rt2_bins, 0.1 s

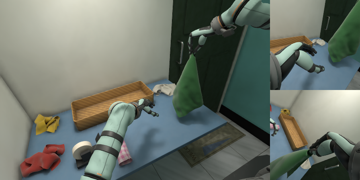R 537 -49 1151, 21 9 -97, 86 45 23, 0, tips 13 33 105, 19 41 105, 2 38 104. L 505 155 941, -18 -75 -64, -97 24 0, 49, tips 12 -9 105, 18 -70 106, 4 -71 105. Base. Camera 98 397 1370, 77 -30 -56, -42 -91 -8

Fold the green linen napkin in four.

0 128 128 128 126 129 137 255 128 128 128 128 128 128 128 128 128 129 128 128 127 129 126 98 128 128 128 128 128 128 128 128 128 128 128 128
